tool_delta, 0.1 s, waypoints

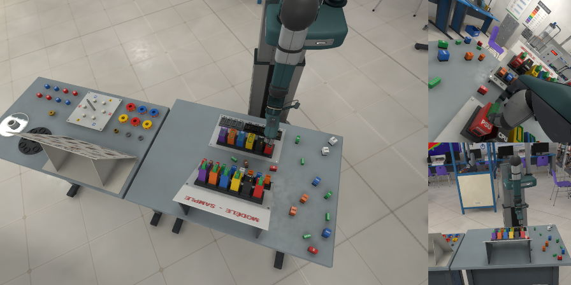R 202 944 564, 4 100 -4, -35 -3 -94, 13, tips 15 27 124, 16 64 125, 7 45 63. Base. Camera 1044, -4 86 52, 100 5 0

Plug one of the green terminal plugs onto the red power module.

R499500512501500499487t502522493i503479492m500500500 B500500500
